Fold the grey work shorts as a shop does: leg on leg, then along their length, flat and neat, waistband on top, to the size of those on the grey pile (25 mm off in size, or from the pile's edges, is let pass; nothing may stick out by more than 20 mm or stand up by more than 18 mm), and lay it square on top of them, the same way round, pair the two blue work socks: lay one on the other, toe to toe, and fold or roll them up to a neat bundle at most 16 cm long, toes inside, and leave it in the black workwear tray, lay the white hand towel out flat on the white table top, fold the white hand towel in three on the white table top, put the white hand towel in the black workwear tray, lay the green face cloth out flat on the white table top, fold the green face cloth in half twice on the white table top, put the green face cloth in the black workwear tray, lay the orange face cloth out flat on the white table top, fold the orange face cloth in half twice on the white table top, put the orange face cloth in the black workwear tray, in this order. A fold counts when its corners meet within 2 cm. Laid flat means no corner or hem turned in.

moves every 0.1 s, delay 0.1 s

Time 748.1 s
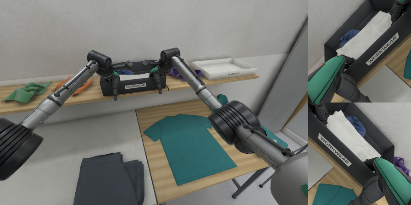C536 R499583406500600501457499590096t515488623i521606624m503607625r487607622l472604602e551561315 L450583392500600500510500400096t515512623i521394624m504393625r487394622l472396603e421555291 E488536

R501501499
hold
Lm500502500
Li499501500
Rm500498500
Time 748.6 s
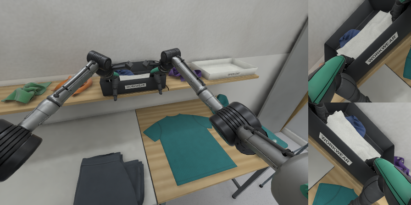C536 R499583406500600501457499590096t515488623i521606624m504608625r487607622l472604602e552562315 L449583392500600500510500400096t515512623i521393624m504393625r487393622l472396603e421555290 E488536

R500498500i500499500m500497501 L500498500i499502501
R500488501 L500488501m500502501
R499477502 L499478502
R498471502m500500499 L499472502i501500500m500500501
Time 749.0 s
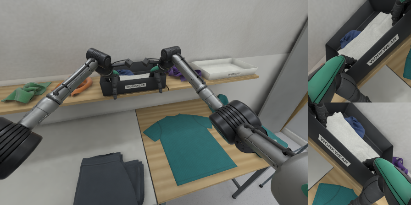C536 R499580406500600500457499590096t515488623i521605624m504605626r487607622l472604602e551561315 L449580392500600500510500400096t515512623i520395624m504395625r487393622l472396603e421554291 E488536

R498471502t500504501i500497501m500497499r500496500l500497502 L500471502t500497501i501503501m500503500r500503500l500502501
R498474504 L501474505501500500500t500496501i500504501m500501500r500508500l500505503
R497477506501500500500t500507501i500494501l500498501 L502478507502500500500t500488503i500509502m500503500
R496479507502500501500t500505501i500496501r500495500l500497502 L502480509502500500500t500497501i500504500m500503500r500502500
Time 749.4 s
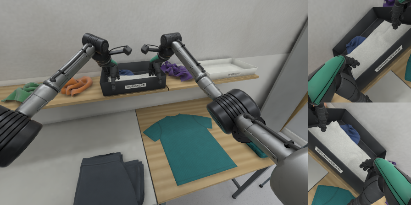C536 R499568407500600500457500590096t515491624i521602625m504602625r487603622l472602604e548553317 L449568394500600501510501400096t515509624i521399626m504396626r487399622l472401605e424548293 E488536

R495480507502500501500t500510502i500494501m500497500r500492500l501494503 L502479509502500500500t500496500i500504500m500507500r500504500l500503501
R496480507502500501500t500504500r500499500l500498501 L502479509503500500500i500502499m500504500r500504500
R497481506t500504500i500496500m500494500r500496500l500497501 L502481507i500503500m500504500l500502501
R498488503501500500500m500494500 L501489504t500497500m500504500r500502500
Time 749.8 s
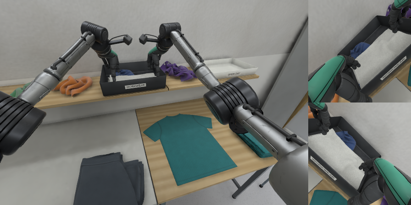C536 R497560410498600503457497590084t515499625i521596626m504600625r487599622l472597606e545546318 L450560398500600504510504401085t515503625i521405626m504402626r487404622l472404606e428541294 E488536

R499496501t500511501i500494500 L501496501t500493501i500503501m500503500
Rt501524500i500488501m500493500 Lt500498500i500500499
Rt500498500i500501500m500499500 Lt500495501i500502500m500501500
Rm500501500 Lt500488500i500506500m500503499
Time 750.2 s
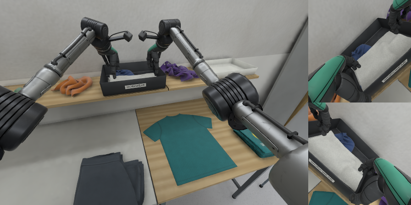C536 R496558411499600503457496590061t515514625i521587626m504592625r487595622l473592608e543543319 L451558398500600504510504401078t515499625i521407626m504405626r488405622l472404607e430538295 E488536

Lt500502499i500499500m500501500
Rt500494499 B500501500
B500507501
B500517503
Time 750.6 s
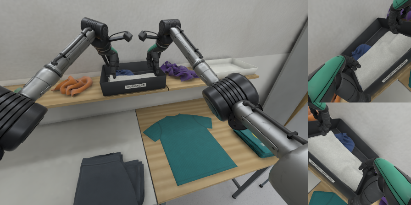C536 R496558411498600503457496590079t515500625i521594626m504594625r487595622l473592608e543543318 L451558398500600504510504401077t515499624i521407625m504406626r488405622l472404607e430539295 E488536

B499529505
B499538507
B499546509
B498551510
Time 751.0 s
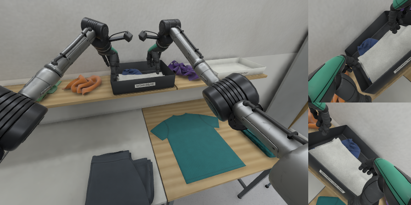C536 R496558411498600503457496590080t515499624i521594626m504594625r487595622l473592608e545543319 L451558398499600504510504401079t515500624i521406625m504406626r488405622l472404607e432539296 E488536

B498553509
B499552509
B499549509
B499543508
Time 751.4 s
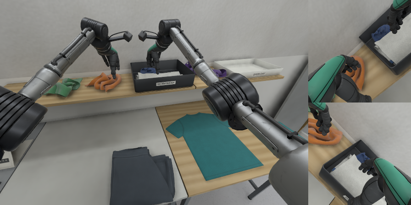C536 R496558411499600504457496590080t515499624i521594626m504594625r487595622l473592608e547543319 L451558398500600504510504401079t515500624i521406625m504406626r488405622l472404607e433539296 E488536

B499534507
B499524505
B499513502
B502508500
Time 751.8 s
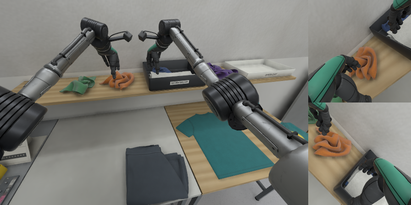C536 R496558411499600504457496590080t515500624i521594626m504594625r487595622l473592608e546543319 L451558398501600504510504401079t515500624i521406625m504406626r488405622l472404607e432539295 E488536

B507514500
B513527500
B518538500
B522547500
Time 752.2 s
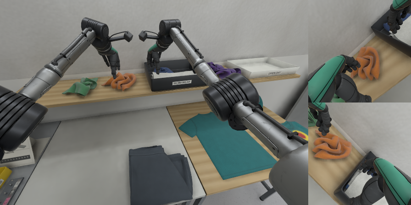C536 R496558411497600504457496590080t515499624i521594626m504594625r487595622l473592608e542543318 L450557398499600504509505401079t515500624i521406625m504406626r488405622l472404607e428539295 E488536

B524552500
B524551500
B522546500
B518538499
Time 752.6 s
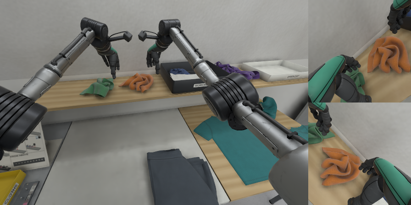C536 R496558411499600503457497590080t515499624i521594626m504594625r487595622l473592608e548543318 L451558398501600504510504401079t515500624i521406625m504406626r488405622l472404607e435539294 E488536

B513527499
B507514500
hold
hold
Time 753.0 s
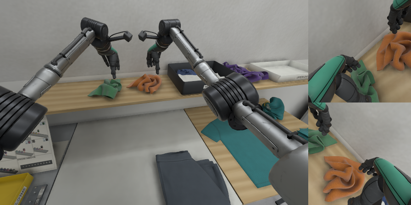C536 R497558411499600503457497590080t515499624i521594626m504594625r487595622l473592608e545543318 L451559398501600504510504401079t515500624i521406625m504406626r488405622l472404607e432539294 E488536

hold
hold
hold
R501501485t500501500i500499500m500499500l499500500 L482504497t500498500i500501500m500501500l500501500
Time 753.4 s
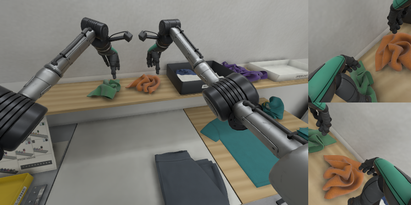C536 R496558411498600504457496590080t515499624i521594626m504594625r487595622l473592608e543543319 L451558398500600504510504401079t515500624i521406625m504406626r488405622l472404607e429539295 E488536

R507501468500499500500t500505500i500496500m500495500r500496500l500498501 L469506493t500494500i500505500m500506500r500506500l500506502
R512502460t500505500l500497501 L465506491m500505500r500510500l500508502
R513501459500499500500t500507500i500494500m500493500r500494500l500496500 L467505491499500500500t500492500i500507500m500506500r500511500l500510502
R512501460500498500500m500495500r500491500l500496500 L466505492i500510500m500509500r500510500l500508501
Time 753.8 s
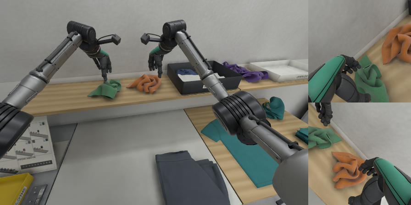C536 R500559398498600505456495590072t515504624i521591625m504590625r487592622l473589609e552555317 L438560396500600504510504401069t515495624i521411625m504411626r488412622l472411609e422543293 E488536

R510503461t500505500i500496500m500495500r500496500l500496500 L465508493t500493500i500507500m500507500r500505500l500506500
R509507462499498500500t500504500i500496500m500495500r500495500 L470512495499499500500i500505500m500506500r500505500l500505500
R508510462499497500500t500504500i500495500m500495500r500495500l500497500 L477517497499498500500t500493500i500505500m500505500r500505500l500505500
R508512462498496500500t500504500i500495500 L481518498499498500500t500490500i500505500m500505500r500505500l500505500
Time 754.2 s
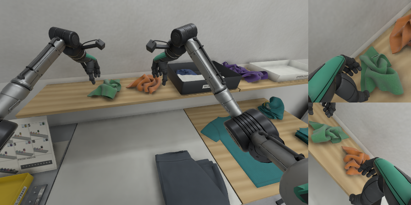C536 R504561382498600506454494588060t515509624i521585625m504583625r487585622l473584609e563566312 L425565393500600503511503401054t515488624i521419625m504419626r488420622l472420609e414546290 E488536

R509512462498496500500t500504500i500495500m500497500r500496500l500498500 L481519498498498500500t500494500i500507500m500507500r500505500l500505500
R509512462499496500500t500504500i500498500m500499500 L481519498t500495500m500506500r500506500l500505500
R508512464499496499500t501512499i500494500m500496500 L482517498499499500500t500497500i500505500m500506500r500506500l500504500
R505507477t500502500i500499500m500499500 L489510498t500497500i500505500m500505500l500503500
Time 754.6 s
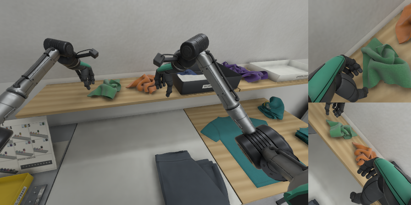C536 R507566366497600506449494586051t515514624i521580626m504580625r487580622l473582609e571575305 L416573392500600500513500401039t515480624i521426625m504427626r488427622l472426609e411550288 E488536

Rt500498500 L496503499t500497500
R500500500 Li500502500
Lt500491498i500505499m500503499
Lt500499500i500501500m500500499
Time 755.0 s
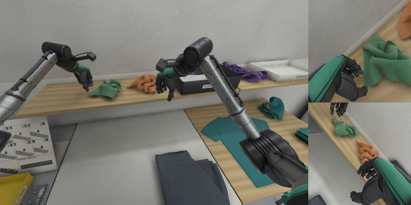C536 R508567362498600505448495585049t515515624i521579626m504579625r487580622l473582609e574577303 L415575392500600500513500401031t515477624i521431625m504431626r488430622l472428609e410551287 E488536

Lt500500501i500499500
Lt500503501m500499500
hold
hold
L501502500500505500500
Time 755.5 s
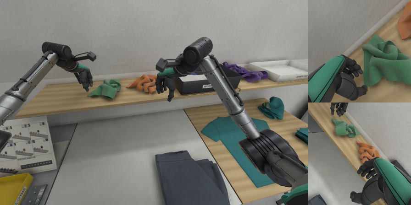C536 R508567362498600504448495585050t515514624i521579626m504579625r487580622l473582609e574577303 L415575392500600500513500401030t515476624i521431625m504431625r488430622l472428609e410551287 E488536

L500504500499510500500
L499506499499512499500
L500505499500513499500
L499506499500513500500
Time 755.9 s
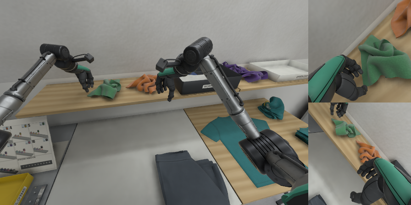C536 R508567362498600504448495585050t515514624i521579626m504579625r487580622l473582609e573577303 L415577392500600499501499400030t515476624i521430625m504431625r488430622l472428609e410551287 E488536

L499506500500512500500
L500505500500512500500
L500505500500512500500
L500506500500508500500
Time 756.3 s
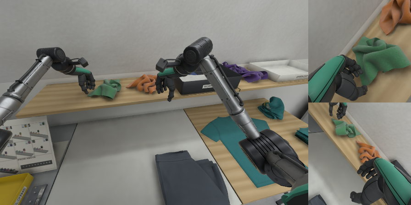C536 R508567362498600504448495585050t515514624i521579625m504579625r487580622l473582609e574577303 L415579392500600499482499402030t515476624i521430625m504431625r488430622l472428609e411551287 E488536

L500507500
L500508499
L500507499
hold
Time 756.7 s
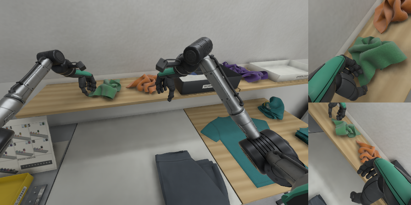C536 R508567362498600504448495585050t515514624i521579626m504579625r487580622l473582609e574577303 L415582392500600499475499403030t515476624i521430625m504431625r488430622l472428609e411551287 E488536

L500501500
hold
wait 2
L500501500
L500503500
